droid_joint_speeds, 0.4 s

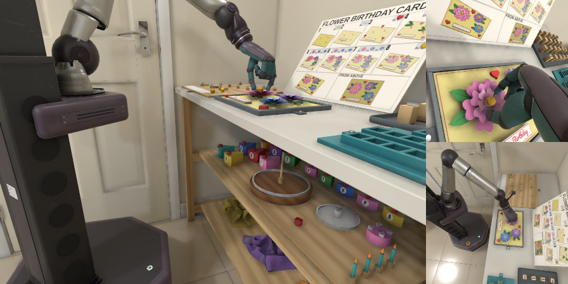R joints 21 28 -29 100 -20 27 55, 404 -413 828, 0 0 -100, 12 -99 0, 17, tips 15 24 124, 15 70 125, 6 43 73, -10 40 64, -21 39 58. Torso joints 505. Base. Camera -352 -697 901, 81 50 -31, 52 -85 0

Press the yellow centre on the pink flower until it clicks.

[-0.08, -0.10, -0.03, 0.04, -0.03, 0.08, 0.02, 0.81, 0.000, 0.003, 0.000, 0.001, -0.003, 0.000, -0.001, 0.000, 0.002, 0.000, -0.002, 0.003, 0.000, 0.000, 0.000, 0.000, 0.000, 0.000, 0.000]
